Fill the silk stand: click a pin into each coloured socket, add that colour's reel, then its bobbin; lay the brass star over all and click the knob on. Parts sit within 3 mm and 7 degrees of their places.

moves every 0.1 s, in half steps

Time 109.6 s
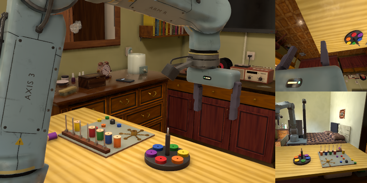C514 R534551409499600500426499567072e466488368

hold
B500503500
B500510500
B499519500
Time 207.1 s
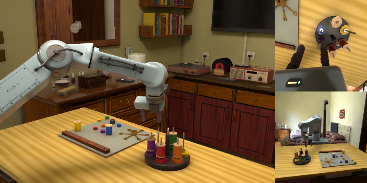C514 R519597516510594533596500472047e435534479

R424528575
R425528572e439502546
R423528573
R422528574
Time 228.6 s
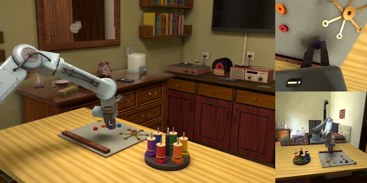C514 R475618554509594533596500472020e404540500

R565464420
R564464421
R562464420
R562464420
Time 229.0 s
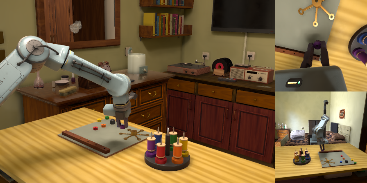C514 R489610536509594533596500472020e414532492

R564464421
R564464421
R564466421
R564466421
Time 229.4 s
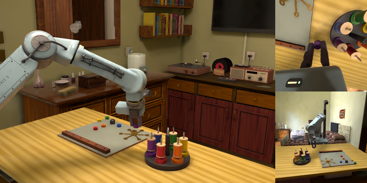C514 R503603519509594533596500472020e423527483

R562468422
R553478435
R541490450
R524500470
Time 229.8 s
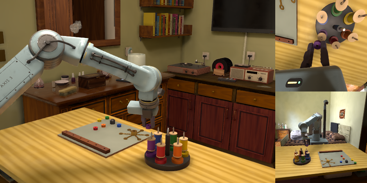C514 R513599506509594533596500472020e432526475

R510504489
R502504499
hold
hold
hold
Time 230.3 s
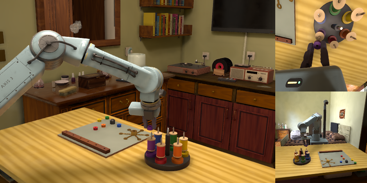C514 R514599506509594533596500472020e433527474

R505508508501500502500
R512516516
R510524512
R502524503502500499500
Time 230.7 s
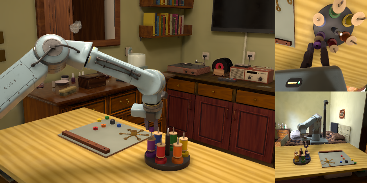C514 R516602508509594533596501472020e435530475

R502530499
R502534499
R502526499
R500514500
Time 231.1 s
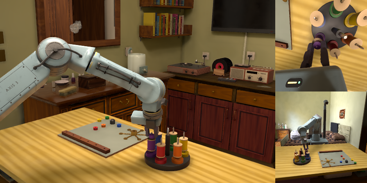C514 R516608508509594534596501472020e437532476

hold
hold
R500502500
hold
R500502500500500500511
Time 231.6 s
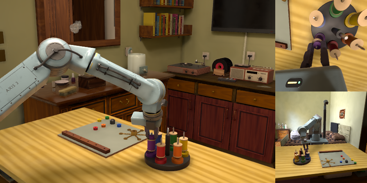C514 R516609508509594534596501472020e437532476

hold
hold
hold
hold
hold
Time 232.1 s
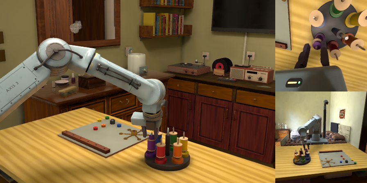C514 R516609508509594534596501472031e437532476

R502490499
R503480501
R493464512
R476456530500500500506
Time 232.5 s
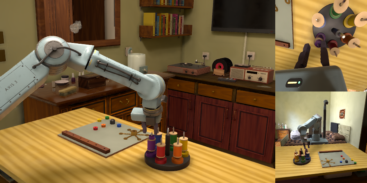C514 R515604509509594534596501472031e436531476

R452468555500498500500e457486525
R437494572500496500500
R430516580500494500500
R430524576
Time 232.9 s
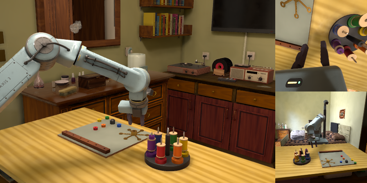C514 R501603524508594534597501475037e426529482

R431528578500496500500
R429530579498494501500
R431530578
R429528579500496500500
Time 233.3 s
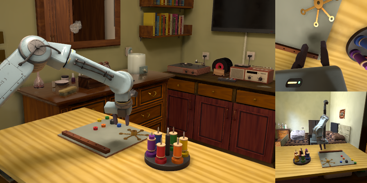C514 R486610541507594533597501478037e416532490

R431528578499496498500
R431530578500494500500
R431528578
R431528578500496500500
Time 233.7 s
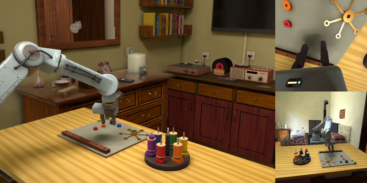C514 R471616558506594533598501481037e407537498

R429528579499494498500
R432528575
R441524564502496499500
R456518550
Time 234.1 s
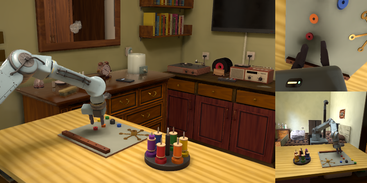C514 R457622573505594533599500484037e398545504

R475510528500498500500
R487504513
hold
hold
hold
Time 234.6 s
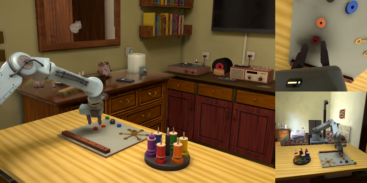C514 R455622575505594533599500485037e397547506

R500500500
R498504501501500502493
R495524508
R494542513502498499500
R493534512
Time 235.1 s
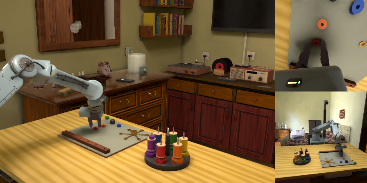C514 R454627577505594534599500485030e397550507

R493514504500500500500
hold
hold
R500500500500500500488
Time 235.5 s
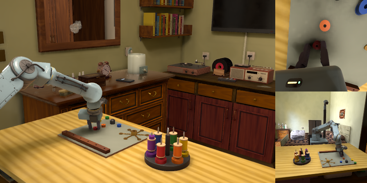C514 R453629578505594534599500485030e397551507

hold
hold
hold
R500498500500500500494
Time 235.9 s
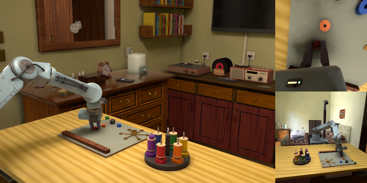C514 R453629578505594534599500485021e397551507

hold
hold
hold
R500488500
R504474495e493488497
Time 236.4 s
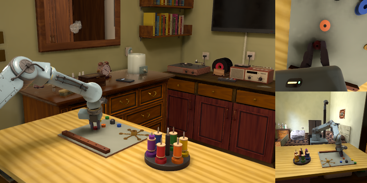C514 R453628578505594534599500485020e397550507

R520470475
R538476452
R557474430
R565470420
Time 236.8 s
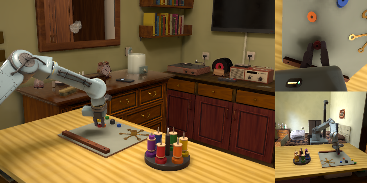C514 R459623570505594534599500485020e400543503

R569468415
R568468416
R568468416
R569468415
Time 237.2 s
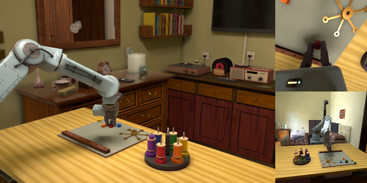C514 R475615550505594534599500486020e409534495

R568468414
R566470415
R566470417
R569470415
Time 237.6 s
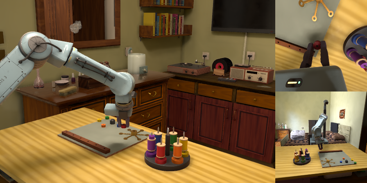C514 R490608532505594534599500486020e419528486

R568468416
R569468415498502501500
R568468416
R568468416e545500462
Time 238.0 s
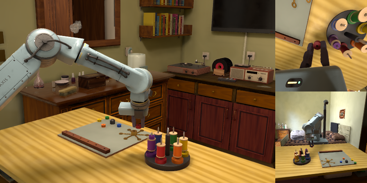C514 R505601513504594534599501485020e429525477

R568472416
R567482419
R556498431
R540512451
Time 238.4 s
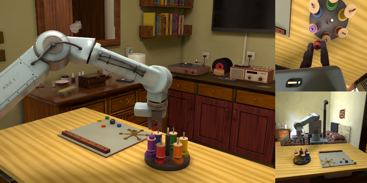C514 R519597496505594534599501485020e439527468

R520516475
R508512490
hold
hold
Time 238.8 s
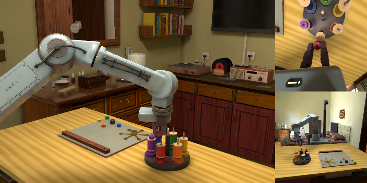C514 R522600493505594534599500485020e442529467

hold
R506506510
R514514517502498499500
R510522512
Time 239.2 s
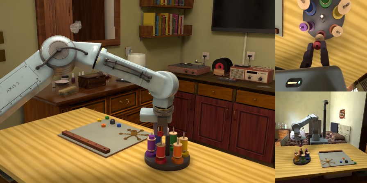C514 R523601495505594534599500486020e443531467

R505524504
R502528499
R502534499
R500528500
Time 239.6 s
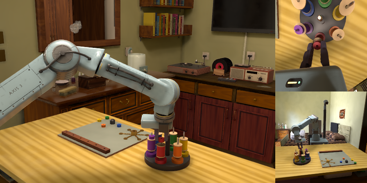C514 R524607495505594535599500486020e445533468

R500516500
hold
hold
hold
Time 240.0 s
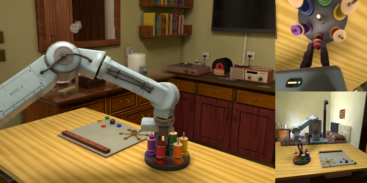C514 R524609495505594535599500486020e446534468

R500500500500500500510
hold
hold
hold
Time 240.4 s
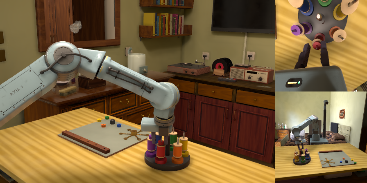C514 R524609495505594535599500486030e446534468

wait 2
R503492501
R506480501
R500458507
R489444516500500500506
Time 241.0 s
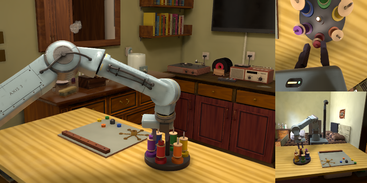C514 R524605496505594535599500486030e445533468

R469452544
R454472570
R444498583
R442516584
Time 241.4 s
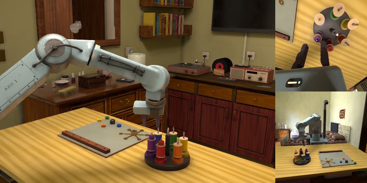C514 R515598509505594535599500486036e437529473

R442524584
R442526584
R442528584
R442528584
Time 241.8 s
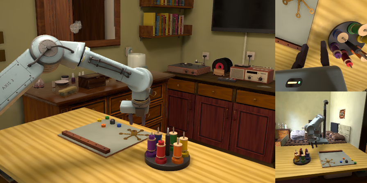C514 R503604527505594534599500486036e428531483

R442526584
R444526583e458528546
R442528584
R442528584
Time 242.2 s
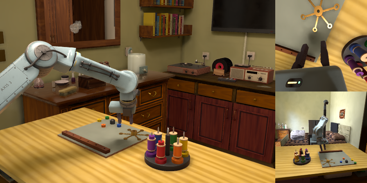C514 R490610545505594534599500486036e419537492

R442528584
R442528584499500498500
R441526585
R441526585
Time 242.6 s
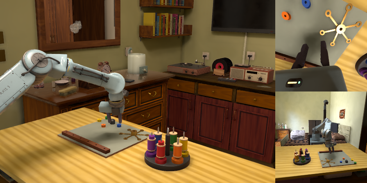C514 R478615564505594533599500485036e412545500

R441528583
R443528582
R452524569
R464518552
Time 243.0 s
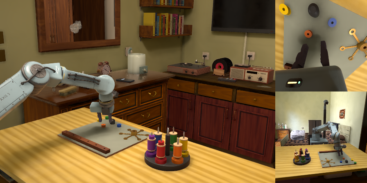C514 R466621581505594533599500485036e408556506

R479508530
R489504516
hold
R500500500
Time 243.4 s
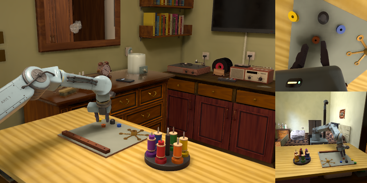C514 R463623585505594533599500485036e407560508

hold
hold
R498522508500498500493
R495540515
R493536512
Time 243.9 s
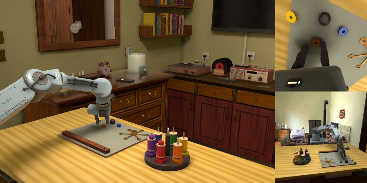C514 R463625586505594533599500486036e408563508

R493512504
R496502500
hold
R500502500500500500488
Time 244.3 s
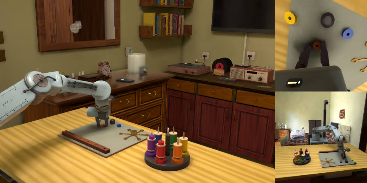C514 R462629587505594533599500486029e408564509

hold
hold
R500500500500500500494
hold
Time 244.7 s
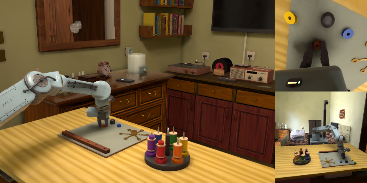C514 R462629587505594534599500486021e408564509

hold
R500486500
R504472495
R520468475
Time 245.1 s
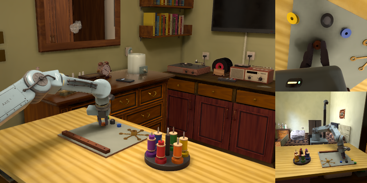C514 R462626587505594534599500486020e408563508

R541474450
R559472429
R565468420
R569468415
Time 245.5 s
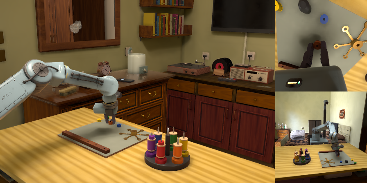C514 R473620573505594534599500486020e411552503

R568468414e530458469
R568468414
R569468415498502501500
R571468414
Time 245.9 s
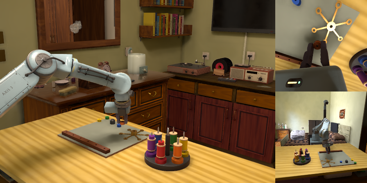C514 R488613554505594534599500486020e419543496

R569468415
R568466416
R566468415
R568468414
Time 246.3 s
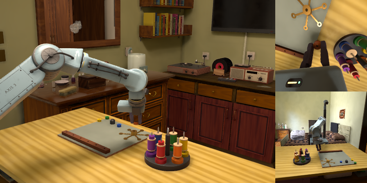C514 R503606536505594534599500486020e428537487

R568470416
R568468416
R568468414
R568468414
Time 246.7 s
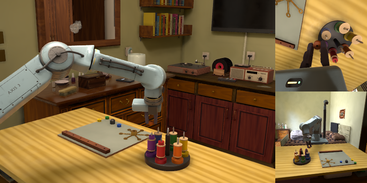C514 R518598517505594534599500486020e439535476

R568472416
R568480416
R568490416
R553514438
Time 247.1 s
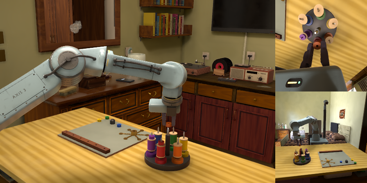C514 R532594499505594534599500486020e451538465

R533534460
R515532483
R503516493
R499504498
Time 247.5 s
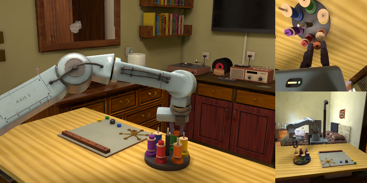C514 R537599494505594534599500486020e455542462

hold
hold
R508508509501500502500
R514514517
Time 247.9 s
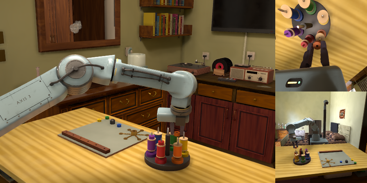C514 R538600495505594534599500486020e456543462

R513522513
R503522505
R500528500
R500534500
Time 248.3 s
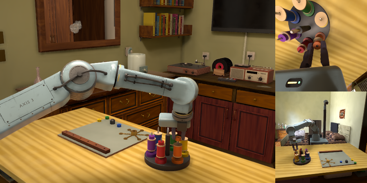C514 R539606496505594534599500486020e458547463

R500528500
R500516500
hold
R500502500
hold
